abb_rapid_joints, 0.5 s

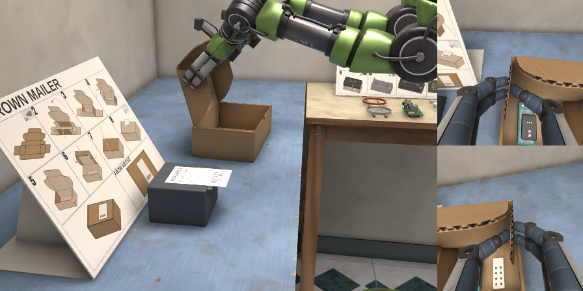R joints -6 8 99 39 -68 79, 653 -105 993, 66 0 -75, -1 -100 0, 0, tips 0 -5 141, 12 12 146, -12 12 145. L joints -6 8 99 39 -68 79, 653 105 993, 65 0 -76, 0 -100 0, 0, tips 0 6 141, 12 -10 144, -12 -11 145. Torso joints 722. Base. Camera 280 1172 1252, 26 -90 -35, -96 -28 -1
T_ROB_R: MoveAbsJ [-6.2,7.7,99.5,38.9,-67.8,79.0], vmax, fine, tool0;
T_ROB_R: g_MoveTo 0.2;
T_ROB_R: Set_thumb [0.0,-5.3,141.3];
T_ROB_R: Set_index [11.5,12.4,145.9];
T_ROB_R: Set_middle [-11.5,11.5,144.7];
T_ROB_L: MoveAbsJ [-6.1,7.8,99.4,39.1,-68.4,78.8], vmax, fine, tool0;
T_ROB_L: g_MoveTo 0.0;
T_ROB_L: Set_thumb [0.0,6.5,141.3];
T_ROB_L: Set_index [11.5,-10.5,144.4];
T_ROB_L: Set_middle [-11.5,-10.8,144.7];
Set_torso [722.1];
Set_base [0.0,0.0,0.0];

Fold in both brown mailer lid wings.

T_ROB_R: MoveAbsJ [-6.6,2.5,103.2,39.8,-62.9,75.0], vmax, fine, tool0;
T_ROB_R: g_MoveTo 0.0;
T_ROB_R: Set_thumb [0.0,-1.4,140.2];
T_ROB_R: Set_index [11.5,3.4,142.8];
T_ROB_R: Set_middle [-11.5,5.6,142.7];
T_ROB_L: MoveAbsJ [-6.8,2.8,103.0,40.1,-63.4,74.8], vmax, fine, tool0;
T_ROB_L: Set_thumb [0.0,1.9,139.7];
T_ROB_L: Set_index [11.5,-3.9,142.5];
T_ROB_L: Set_middle [-11.5,-3.0,143.0];
Set_base [-0.1,0.0,0.0];
